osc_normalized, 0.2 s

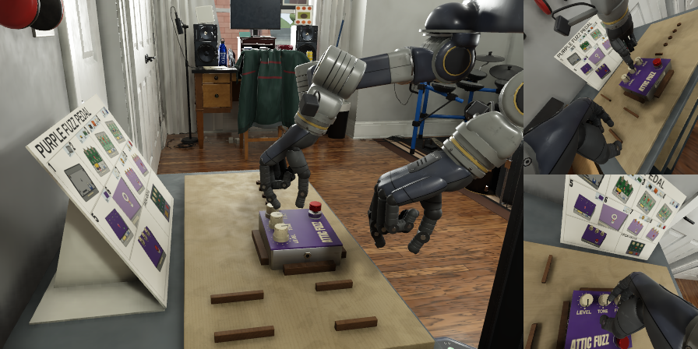R 506 33 114, -14 16 -98, 84 -50 -21, 15, tips 15 26 124, 15 69 125, 6 43 74, -10 40 66, -21 39 59. L 397 226 131, 3 -1 -100, -91 42 -3, 16, tips 15 -25 124, 15 -69 126, 6 -43 74, -10 -40 66, -21 -39 59. Base. Camera 669 680 405, -17 -93 -34, -99 17 1

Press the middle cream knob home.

[0.001, 0.003, -0.035, 0.000, 0.000, 0.000, 0.67, 0.000, 0.000, 0.000, 0.000, 0.000, 0.000, 0.000, 0.000, 0.000, 0.000, 0.000, 0.000, 0.000, 0.000, 0.000, 0.000, 0.000, 0.000, 0.000, 0.000, 0.000, 0.66, 0.000, 0.000, 0.000, 0.000, 0.000, 0.000, 0.000, 0.000, 0.000, 0.000, 0.000, 0.000, 0.000, 0.000, 0.000, 0.000, 0.000, 0.000]
